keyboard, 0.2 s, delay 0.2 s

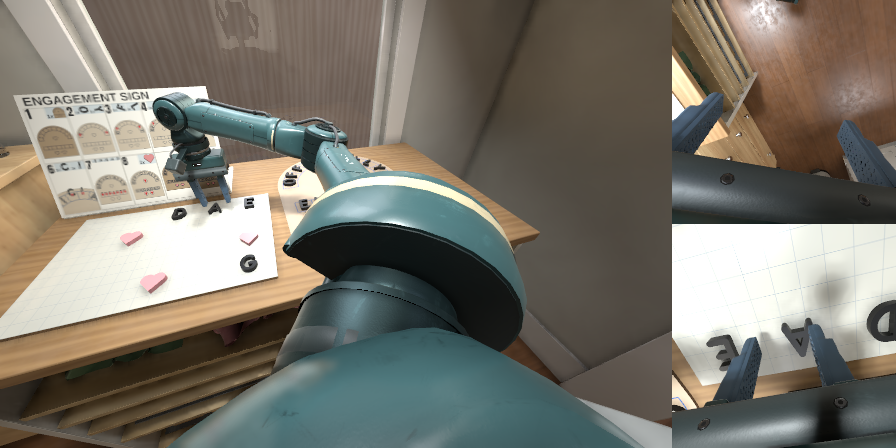R -312 325 485, 2 100 0, -96 2 -28, 46. L -386 59 -143, 0 100 0, -31 0 -95, 110. Base. Head -72 40. Camera 1195, 0 64 76, 100 0 0

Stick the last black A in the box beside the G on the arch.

R> a1
